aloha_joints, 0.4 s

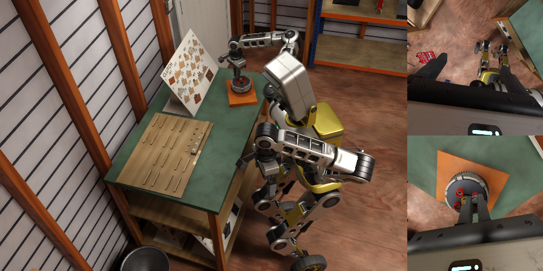R joints 65 132 -82 100 106 -77 -52, 112 -618 128, 0 2 -100, 34 -94 -2, 11. L joints 6 143 28 94 -30 110 -154, 283 287 466, 0 0 -100, 0 -100 0, 110. Torso joints 365. Base. Camera 550 981 1527, -9 -66 -75, -97 24 -10
[0.112, 2.491, 0.497, 1.633, -0.531, 1.914, -2.684, 1.00, 1.137, 2.304, -1.433, 1.753, 1.845, -1.349, -0.909, 0.10, 0.365, 0.000, 0.000, 0.000]

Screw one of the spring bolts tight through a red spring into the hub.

[0.112, 2.490, 0.497, 1.633, -0.531, 1.914, -2.684, 1.00, 1.112, 2.306, -1.429, 1.754, 1.858, -1.330, -0.709, 0.06, 0.365, 0.000, 0.000, 0.000]
